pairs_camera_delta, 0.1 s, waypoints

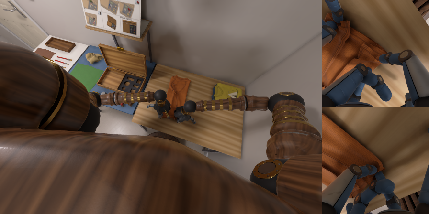R 156 92 940, -10 33 94, -33 88 -34, 1, tips 0 -8 178, 140 0 161, 0 12 179, 26 0 113. L 19 40 932, 8 38 92, -32 88 -34, 34, tips 0 26 176, -26 0 114, 0 -27 179, -141 0 161. Base. Head 18 69. Camera 933, 0 -36 -93

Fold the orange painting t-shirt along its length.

R: position x=-1 y=-1 z=+0 grip=-1 thumb thumb_x=+0 thumb_y=+5 thumb_z=-3 index index_x=+0 index_y=+0 index_z=+0 middle middle_x=+0 middle_y=-7 middle_z=-3 ring ring_x=+0 ring_y=+0 ring_z=+1 | L: position x=+0 y=+0 z=+0 rotation rx=+0.0 ry=+0.0 rz=+0.0 grip=-1 thumb thumb_x=+0 thumb_y=+0 thumb_z=+0 index index_x=+0 index_y=+0 index_z=+1 middle middle_x=+0 middle_y=+0 middle_z=+0 ring ring_x=+0 ring_y=+0 ring_z=+0 | base forward=+0 left=+0 turn_left=+0.0 | head pan=+0.0 tilt=-1.0
